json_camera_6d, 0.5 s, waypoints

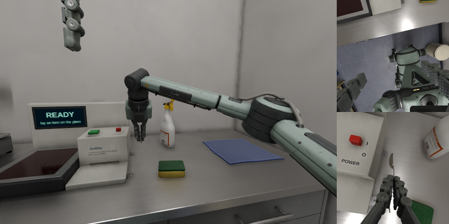R -111 97 554, -9 78 61, 98 -4 20, 2. L -195 -84 180, 0 99 15, 98 -3 20, 116. Camera 304, 0 -99 -15
{"right": {"position": [-0.111, 0.097, 0.554], "rotation": [-0.178, -0.620, 0.765, 0.980, -0.040, 0.195], "gripper": 0.002}, "left": {"position": [-0.195, -0.084, 0.180], "rotation": [-0.206, -0.147, 0.967, 0.978, -0.033, 0.204], "gripper": 0.116}}

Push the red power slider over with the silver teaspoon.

{"right": {"position": [-0.099, 0.185, 0.571], "rotation": [-0.182, -0.627, 0.757, 0.979, -0.041, 0.202], "gripper": 0.000}, "left": {"position": [-0.195, -0.084, 0.181], "rotation": [-0.206, -0.147, 0.967, 0.978, -0.032, 0.204], "gripper": 0.116}}
